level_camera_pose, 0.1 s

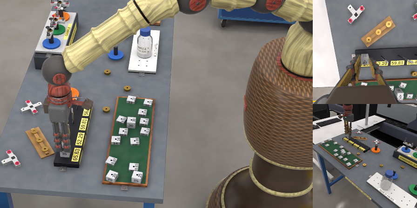R -233 1158 1118, 0 100 0, 6 0 100, 29. Camera 1231, 3 66 75, 100 -4 0
R442789529500600500506500600029

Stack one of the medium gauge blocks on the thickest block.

R442790529500600500506500600037
